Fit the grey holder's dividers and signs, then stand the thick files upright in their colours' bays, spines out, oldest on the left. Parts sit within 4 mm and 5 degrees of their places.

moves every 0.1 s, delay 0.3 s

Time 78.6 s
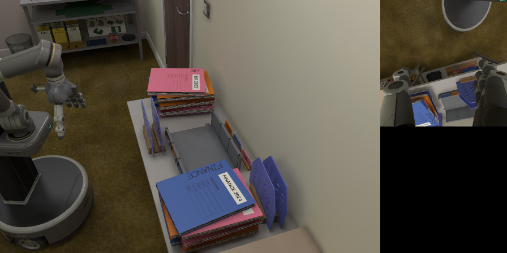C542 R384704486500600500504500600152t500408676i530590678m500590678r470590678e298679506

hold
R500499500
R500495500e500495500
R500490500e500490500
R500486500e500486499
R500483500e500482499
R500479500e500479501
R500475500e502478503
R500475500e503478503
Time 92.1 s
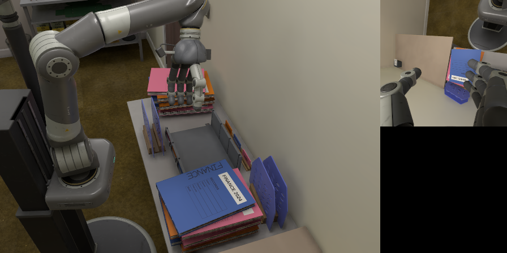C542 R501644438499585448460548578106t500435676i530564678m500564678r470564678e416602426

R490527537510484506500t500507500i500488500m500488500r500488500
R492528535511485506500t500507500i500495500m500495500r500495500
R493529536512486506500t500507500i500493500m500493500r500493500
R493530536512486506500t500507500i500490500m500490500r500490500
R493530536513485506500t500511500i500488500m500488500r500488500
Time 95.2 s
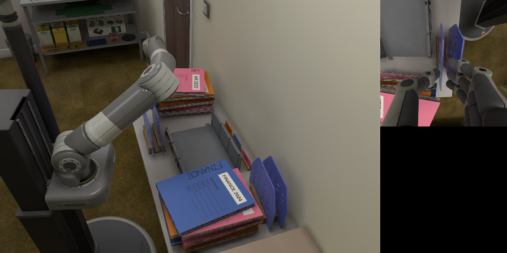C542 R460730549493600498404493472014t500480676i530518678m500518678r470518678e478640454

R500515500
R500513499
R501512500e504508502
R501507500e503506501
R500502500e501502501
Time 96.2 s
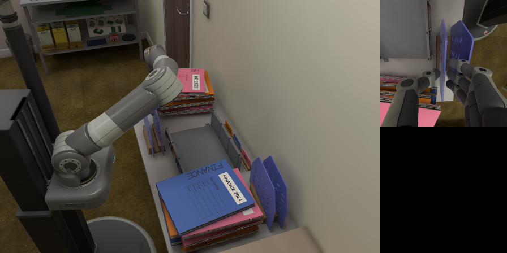C542 R461740549493600498404493472014t500480676i530518678m500518678r470518678e481645456

Rt500505500i500494500m500494500r500494500
Rt500501500i500498500m500498500r500498500
Rt500508496i500496498m500496498r500496498
Rt500516492i500493496m500493496r500493496
Rt500521489i500490495m500490495r500490495
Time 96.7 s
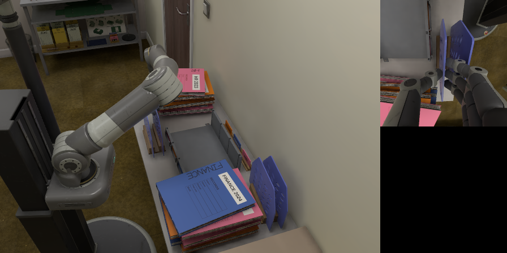C542 R461740549493600498404493472001t500486676i530510679m500510679r470510679e481645456

hold
Ri500490495m500490495r500489495
hold
Ri500490496m500490496
hold
hold
hold
R500498499
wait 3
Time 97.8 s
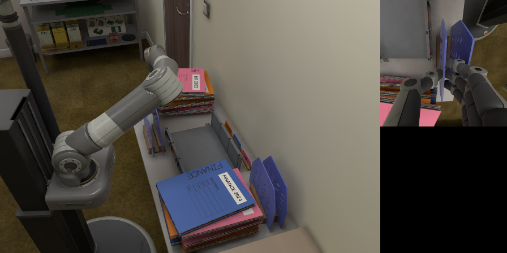C542 R461741549493600498404493472000t500488675i530509678m500509678r470509678e481645457

R499485500
R499472500
R501463499500503500500
R504460499499507500500e491485494
R511467499498512501500e493490496
R517476498498516501500
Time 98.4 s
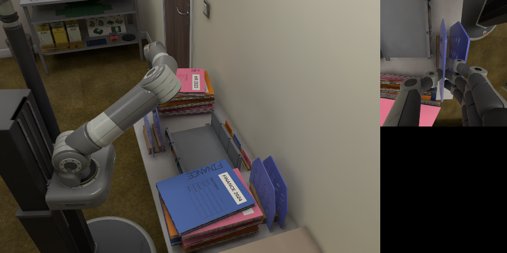C542 R461735549493600499404493472000t500488675i530509678m500509678r470509678e479642455

R521483497498518501500
R522486497498518501500
R522488497498517502500
R523488497498517501500
R523488496499518500500
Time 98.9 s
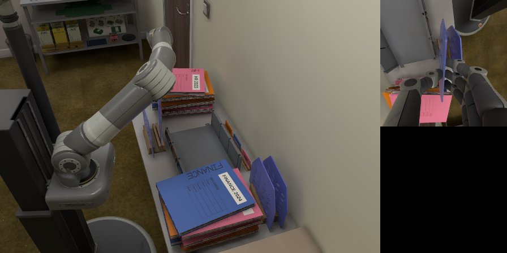C542 R468719548491600498400491497000t500488675i530509678m500509678r470509678e475636452

R522488495500518500500e501499494
R523489495500518501500
R524489495500518501500
R523489495500518500500
R522489495500518499500
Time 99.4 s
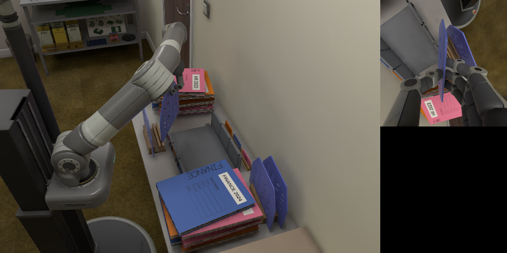C542 R480713547488599499406489531000t500488675i530509678m500509678r470509678e475635450

R522489495500518499500
R523489495500518499500
R522490494501517499500
R522490494501517499500e501500493
R522491494501518499500
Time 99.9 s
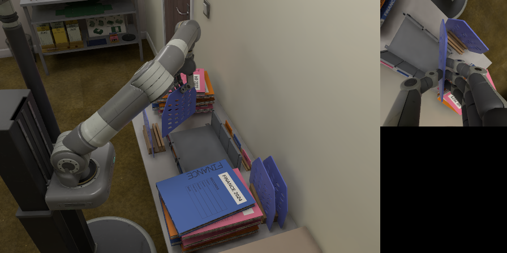C542 R493708544488599504422489562000t500488675i530509678m500509678r470509678e474633447

R522492495501518499500
R521495495501517498500
R519498495501517498500
R515504496500515499500
R510510498500511499500i500489495r500490496
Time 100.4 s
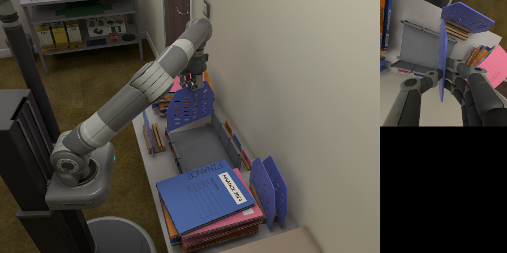C542 R506704541492599509448488585000t500488675i530509678m500509678r470509678e474633444

R504511499500506499500
R500509499
R499504500
R500501500
R500499499500500500500
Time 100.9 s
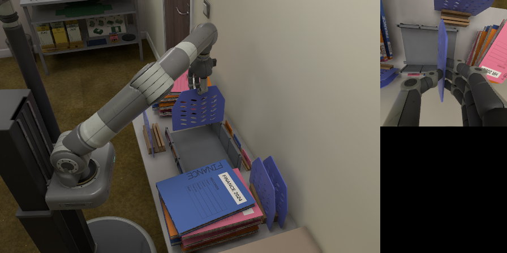C542 R513707540497599510469489595000t500488675i530509678m500509678r470509678e475633443

hold
hold
hold
R500501500501500500500
R500503500501500501500
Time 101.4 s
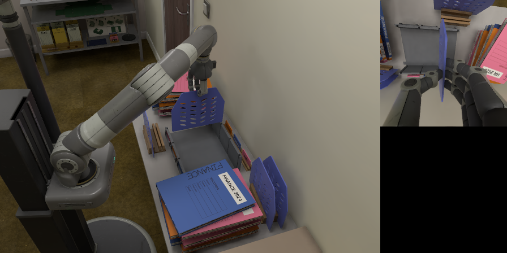C542 R513709540497599511470489595000t500488675i530509678m500509678r470509678e475634443

R500504499501500501500
R500504499502501501500
R500506499
R500508499e505505497
R500509500
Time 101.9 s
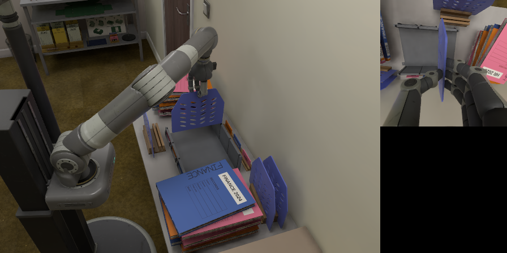C542 R513711540496599512470488594000t500488675i530509678m500509678r470509678e476634442

R499508500
R499503499
hold
hold
hold
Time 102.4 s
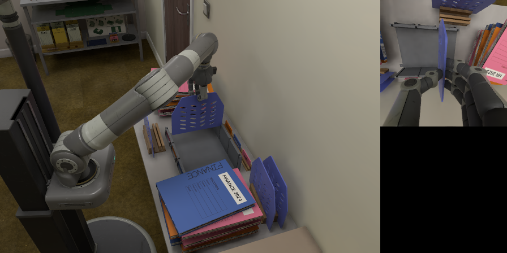C542 R513716540495599513471486595000t500488675i530509678m500509678r470509678e478637441

R500511500500499499500
R500524500
R499528500
R500525500
R499524500e508511500
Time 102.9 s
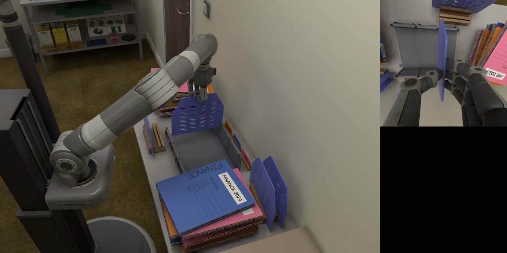C542 R513718540496599513470486594000t500488675i530509678m500509678r470509678e479637440

R500524500e508512499
R500523499e507510500
R499520499e506508501
R500514499e504506501
R500509500e503505500
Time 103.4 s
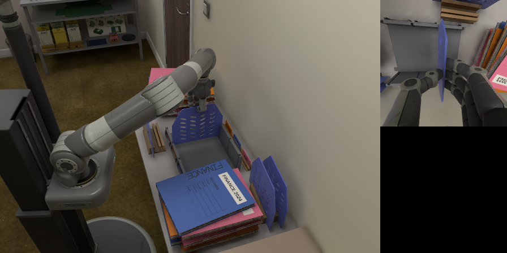C542 R513734540496599513470487594000t500488675i530509678m500509678r470509678e483643441

R499503500
hold
hold
R500501500t500514494i500492497m500492497r500492497
Rt500505498i500497499m500497499r500497499
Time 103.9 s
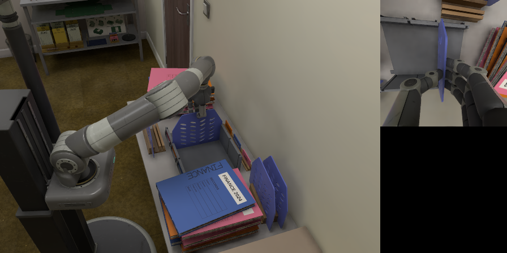C542 R513741540496599513470486594000t500488675i530509678m500509678r470509678e485646441

Rt500499500i500501500m500501500r500501500
Rt500498500i500502500m500502500r500502500
Rt500497500i500503500m500503500r500503500
Rt500496500i500504500m500504500r500504500
Rt500494500i500506500m500506500r500506500
Rt500496500
Rt500498500
hold
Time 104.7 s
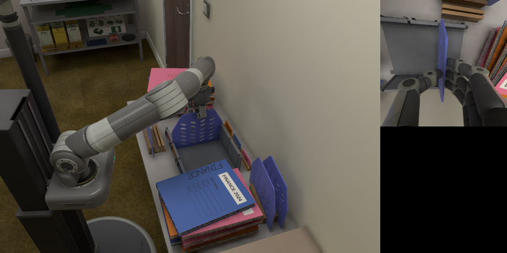C542 R513742540496599513470486594007t500483676i530513678m500513678r470513678e485647441

hold
hold
R500499500
hold
hold
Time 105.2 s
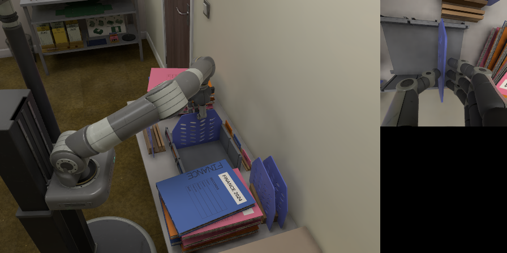C542 R513742540496599513470486594014t500480676i530517678m500517678r470517678e485647441

hold
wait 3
R500501500
hold
hold
hold
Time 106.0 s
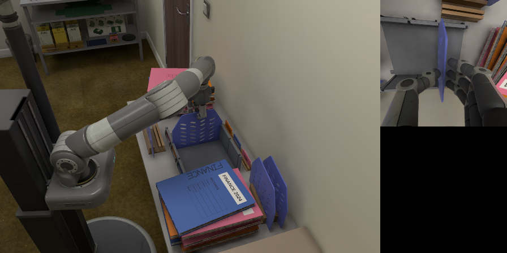C542 R513741540496599513470486594014t500480676i530517678m500517678r470517678e485646441

R500486499
R499473500500499499500
R494468500499494499500
R489471501499488499500
R483480502499485498500
R477488502499483498500e495494499
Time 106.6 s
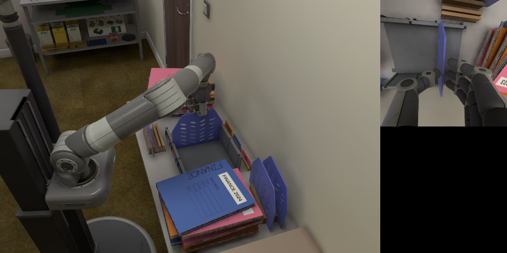C542 R513736540496599513469486594014t500480676i530517678m500517678r470517678e483644441

R475494503499482499500
R475497503499482499500
R473497503499482499500
R473497502499483499500
R473498502499483499500
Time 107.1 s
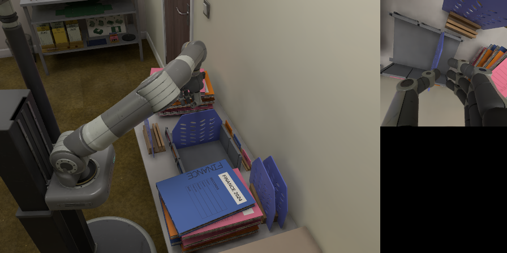C542 R503726541496599510443489581014t500480676i530517678m500517678r470517678e479638440

R472499503500482500500
R471499503500482500500e500499502
R472498503499482499500e500499503
R472499502499482499500
R470499503499483500500
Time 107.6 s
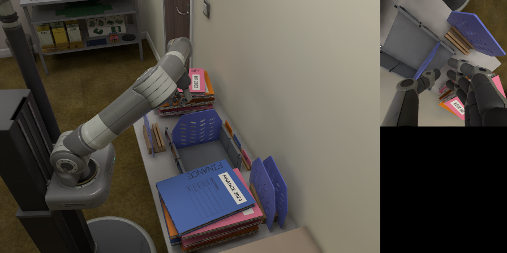C542 R488725542495600508418492557014t500480676i530517678m500517678r470517678e477635441

R471499502499483500500
R471500502500482500500
R471500503500482500500
R471500503499482500500e500502509
R472500503499483500500
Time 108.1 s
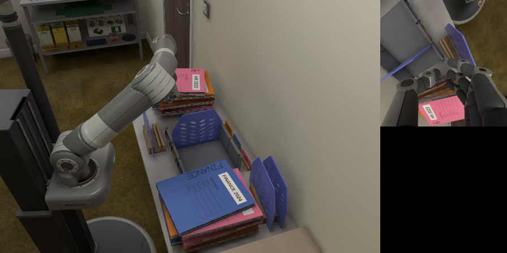C542 R471724544495600505404494526014t500480676i530517678m500517678r470517678e475634444

R473502502499483501500
R474506502499482501500
R477510502499483500500
R485514501499488500500
R493516500499493501500
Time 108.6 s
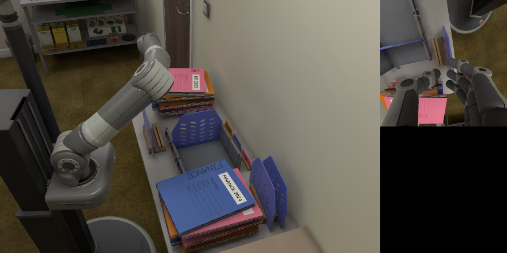C542 R455725545494600501401494492014t500480676i530517678m500517678r470517678e475634449

R499511500500497501500
R500505500
hold
hold
hold
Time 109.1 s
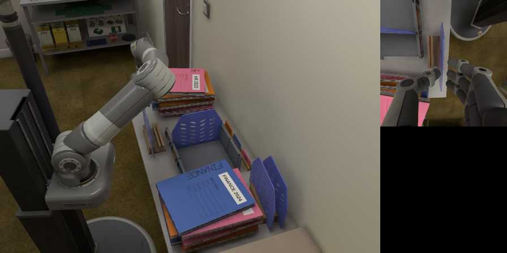C542 R448731546493600498404493472014t500480676i530517678m500517678r470517678e476637454

R500506500
R500512500e505508504
R500514500
R500514500
R500513499
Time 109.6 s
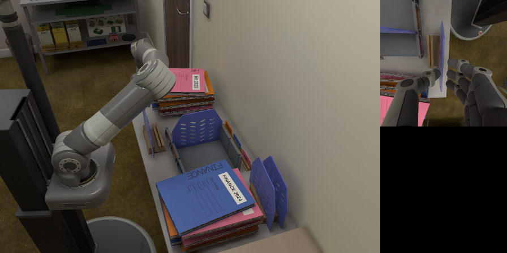C542 R448733545493600499404493472014t500480676i530517678m500517678r470517678e476637454

R500511500
R501506500
hold
hold
Rt500503500i500496500m500496500r500496500
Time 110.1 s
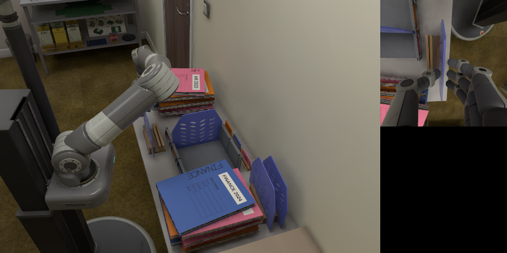C542 R448740546493600499404493472014t500480676i530517678m500517678r470517678e478641456

Rt500504500i500495500m500495500r500495500
Rt500504500i500495500m500495500r500495500
Rt500504500i500495500m500495500r500495500
Rt500504500i500495500m500495500r500495500
Rt500504501i500495500m500495500r500495500
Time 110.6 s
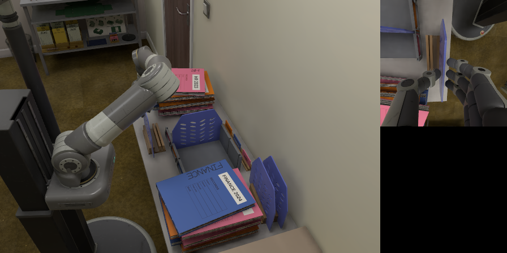C542 R449741546493600499404493472009t500482676i530515678m500515678r470515678e479641456

Rt500503499i500498499m500498499r500498499
Rt500510495i500495497m500495497r500495497
Rt500518490i500491495m500491495r500491495
Rt500519490i500490495m500490495r500490495
Rt500519491i500490496m500490496r500489496
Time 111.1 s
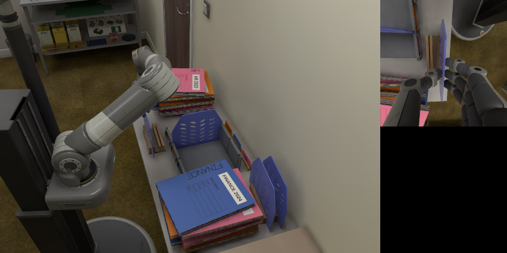C542 R449740546493600499404493472001t500486676i530510678m500510678r470510678e479641456

hold
Ri500490496m500490496
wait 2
R499486500
R499473500
R501464500499503500500e491486493
R504461501499507500500e491487494
R511467504499512501500
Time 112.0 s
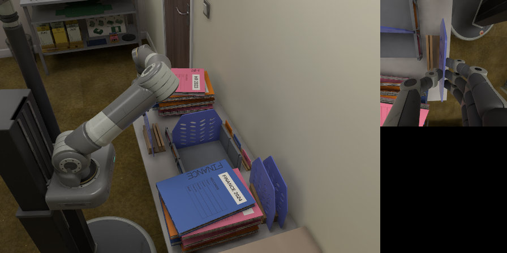C542 R448737546493600499404493472000t500487675i530509678m500509678r470509678e478640455

R517477506498516501500
R521484507498517501500
R522487508498518501500
R523489508499518501500
R524489509500518501500
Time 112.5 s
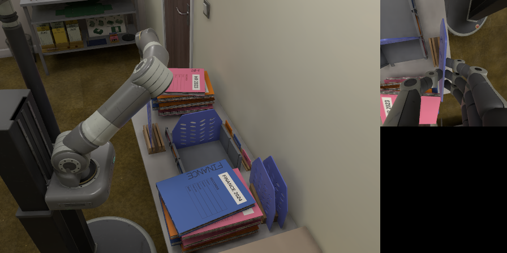C542 R454721548491600498401491493000t500487675i530509678m500509678r470509678e474634453

R524489509500518501500
R524489509500518501500
R524489509501518501500e502504503
R524489509501517500500e503504503
R524489509501517500500
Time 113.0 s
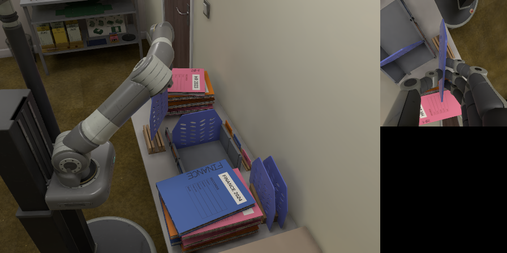C542 R467715553488599500405489528000t500487675i530509678m500509678r470509678e473634454

R523489509501518500500
R524489508501518500500
R525489508501518500500
R525489508501518499500
R524490509501518499500
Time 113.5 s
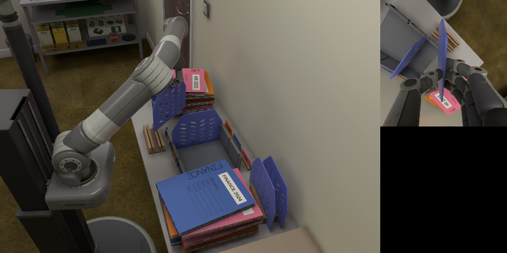C542 R481710558488599506420487558000t500487675i530509678m500509678r470509678e474635457

R525490509500518499500
R525490508500518499500
R524492508501517499500
R522496507501517499500e502507508
R517503506500515499500e504508506
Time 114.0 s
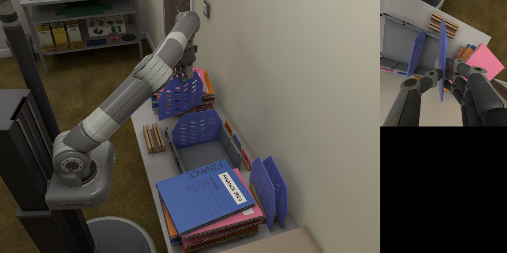C542 R495705563491599510445487583000t500487675i530509678m500509678r470509678e473636461

R510510504500511499500e503506504
R504511502500506499500
R501508500
R500504499
hold
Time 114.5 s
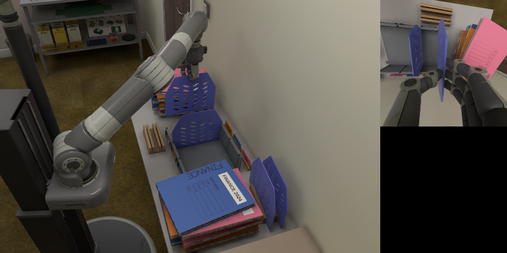C542 R504707567496599512469487594000t500487675i530509678m500509678r470509678e474640465

hold
hold
hold
R499501500
R499503499
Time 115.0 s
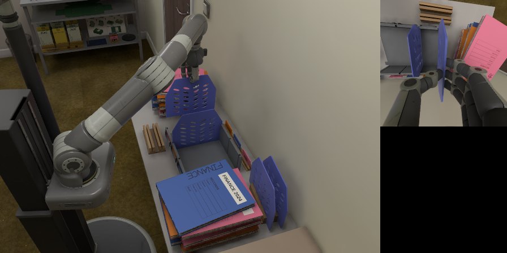C542 R505709567496599512470487594000t500487675i530509678m500509678r470509678e475641465

R500504499
R500504499501500500500
R500506499
R500508499
R500508500
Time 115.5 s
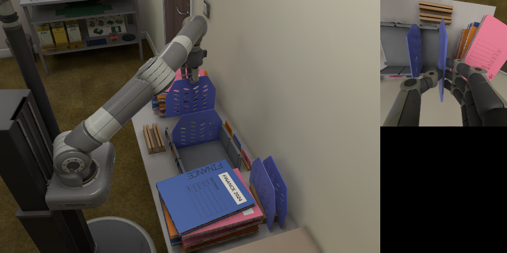C542 R505711567496599512469487594000t500487675i530509678m500509678r470509678e475641465

R500508500
R499504499
hold
hold
hold
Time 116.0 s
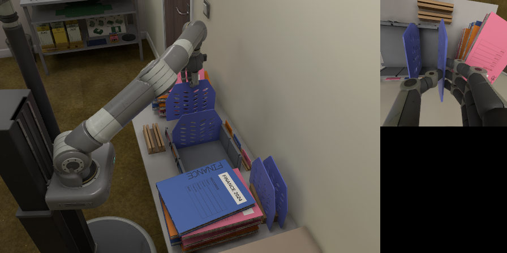C542 R504716567496599513469487594000t500487675i530509678m500509678r470509678e476642464

R501510500
R500522499500499499500
R500527499
R500525499e509511498
R500524499
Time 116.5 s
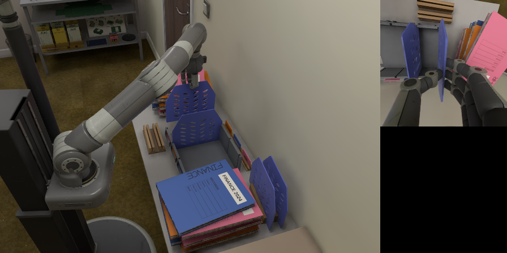C542 R505720567496599513469487594000t500487675i530509678m500509678r470509678e477643464

R500525499
R499523500
R499520500
R500513500
R500508499
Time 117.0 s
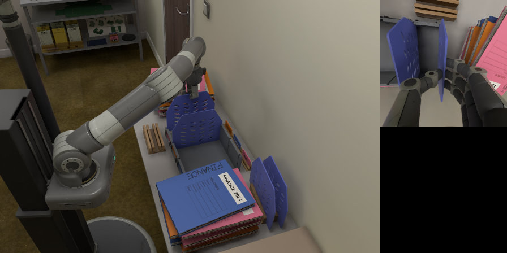C542 R505735567497599513469487594000t500487675i530509678m500509678r470509678e481649464

R499503499
R500500499
hold
hold
R500500500t500510495i500495498m500495498r500495497
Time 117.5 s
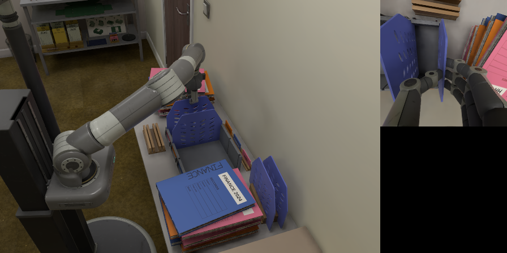C542 R504741567497599513468487594000t500487675i530509678m500509678r470509678e483651464

Rt500499500i500499500m500499500r500499500
Rt500498500i500501500m500502500r500501500
Rt500498500i500503500m500503500r500503500
Rt500497500i500504500m500504500r500504500
Rt500495500i500507500m500506500r500507500
Ri500505500
Rt500498500
Rm500502500
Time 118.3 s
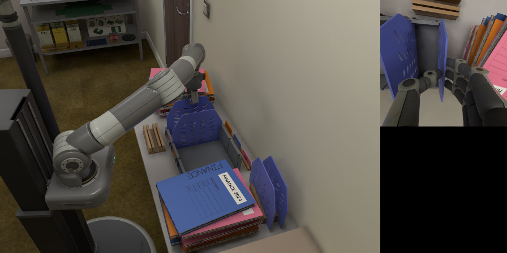C542 R505741567497599513469487594006t500484675i530513678m500513678r470512678e483652464

hold
hold
R500499500
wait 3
R500486500
R500472499500501500500
R501471497500507500500e494488496
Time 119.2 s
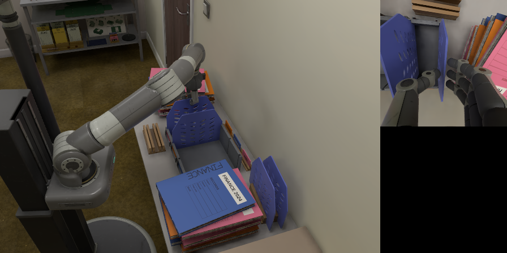C542 R505741567497599513468487594014t500481676i530517678m500517678r470517678e483651464

R503479495499514502500e496492496
R506486492498517503500e497494496
R507490489499518502500
R507493486499519502500
R509495485498519502500
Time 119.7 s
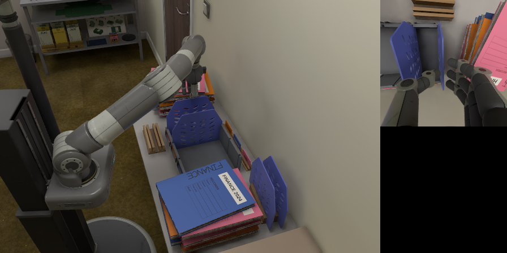C542 R505730566497599513479487597014t500481676i530517678m500517678r470517678e480647463

R510496486498518502500
R510497485499518502500
R510497483499518502500
R510497484499518503500
R510498484498518503500e501498491
